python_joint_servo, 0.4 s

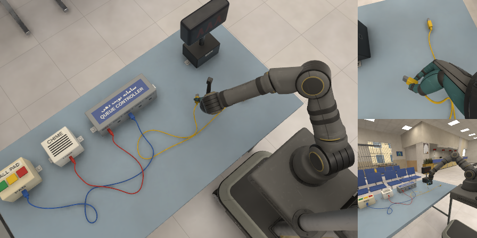R joints 18 45 51 106 110 -52 41, 520 131 58, 75 18 -64, -48 -51 -71, 2, tips 14 29 104, 13 49 105, 6 38 53. Torso joints 532. Base. Camera 189 505 1183, 27 -22 -94, -64 -77 0
arm.servo_j([0.319, 0.781, 0.896, 1.855, 1.913, -0.903, 0.714])
arm.gripper.move(0.002)
arm.move_thumb(0.014, 0.029, 0.104)
arm.move_index(0.013, 0.049, 0.105)
arm.move_middle(0.006, 0.038, 0.053)
torso.move(0.532)
base.move(0.000, 0.000, 0.000)

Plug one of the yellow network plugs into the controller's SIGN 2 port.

arm.servo_j([0.449, 0.899, 0.932, 1.885, 1.667, -0.351, 0.535])
arm.gripper.move(0.000)
arm.move_thumb(0.015, 0.039, 0.101)
arm.move_index(0.015, 0.040, 0.102)
